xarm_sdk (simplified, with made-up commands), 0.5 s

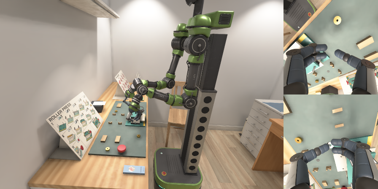R 519 3 938, 1 0 -100, -99 12 -1, 4, tips 0 -12 129, 12 9 131, -12 9 131. L 452 284 957, 0 -2 -100, 69 73 -1, 17, tips 0 18 129, 12 -16 130, -12 -17 131. Base. Camera 381 1142 1510, 2 -93 -37, -100 -4 3
right.set_servo_cartesian([519.2, 3.0, 938.0, -179.3, 0.1, -96.9])
right.set_gripper_position(25)
right.move_thumb(0.0, -11.9, 129.5)
right.move_index(11.5, 8.9, 130.7)
right.move_middle(-11.5, 9.1, 130.9)
left.set_servo_cartesian([451.8, 283.8, 957.1, -179.4, 0.7, 136.6])
left.set_gripper_position(114)
left.move_thumb(0.0, 17.6, 129.4)
left.move_index(11.5, -16.2, 130.4)
left.move_middle(-11.5, -16.5, 131.0)
base.move(0.0, 0.0, 0.0)

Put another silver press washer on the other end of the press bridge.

right.set_servo_cartesian([428.5, 61.4, 980.8, -179.7, 0.0, -95.1])
right.set_gripper_position(0)
right.move_thumb(0.0, -8.0, 127.4)
right.move_index(11.5, 6.7, 129.4)
right.move_middle(-11.5, 6.0, 129.6)
left.set_servo_cartesian([454.4, 292.2, 954.5, -179.7, 0.8, 135.9])
left.move_thumb(0.0, 17.1, 129.5)
left.move_index(11.5, -16.4, 130.3)
left.move_middle(-11.5, -15.5, 131.0)
